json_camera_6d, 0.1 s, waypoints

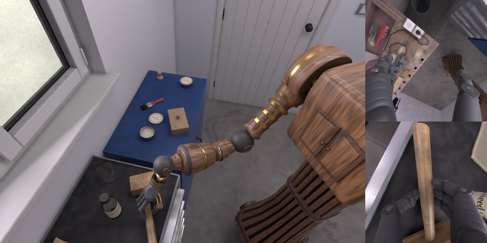R -140 371 903, -29 88 36, -89 -11 -45, 23, tips 0 -20 144, 23 19 146, 0 21 146, -23 18 146. L 335 588 115, 1 64 76, -32 -72 61, 126, tips 0 76 145, 23 -74 147, 0 -74 147, -23 -74 147. Camera 1925, -1 -64 -76
{"right": {"position": [-0.140, 0.371, 0.903], "rotation": [0.359, 0.455, -0.815, -0.885, -0.109, -0.452], "gripper": 0.023, "thumb": [0.000, -0.020, 0.144], "index": [0.023, 0.019, 0.146], "middle": [0.000, 0.021, 0.146], "ring": [-0.023, 0.018, 0.146]}, "left": {"position": [0.335, 0.588, 0.115], "rotation": [-0.949, 0.247, -0.198, -0.316, -0.724, 0.613], "gripper": 0.126, "thumb": [0.000, 0.076, 0.145], "index": [0.023, -0.074, 0.147], "middle": [0.000, -0.074, 0.147], "ring": [-0.023, -0.074, 0.147]}}

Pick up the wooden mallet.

{"right": {"position": [-0.130, 0.370, 0.902], "rotation": [0.433, 0.430, -0.792, -0.864, -0.052, -0.501], "gripper": 0.009, "thumb": [0.000, 0.005, 0.132], "index": [0.023, 0.004, 0.141], "middle": [0.000, 0.004, 0.140], "ring": [-0.023, 0.005, 0.141]}, "left": {"position": [0.335, 0.589, 0.115], "rotation": [-0.949, 0.246, -0.198, -0.316, -0.724, 0.613], "gripper": 0.126, "thumb": [0.000, 0.076, 0.145], "index": [0.023, -0.074, 0.147], "middle": [0.000, -0.074, 0.147], "ring": [-0.023, -0.074, 0.147]}}
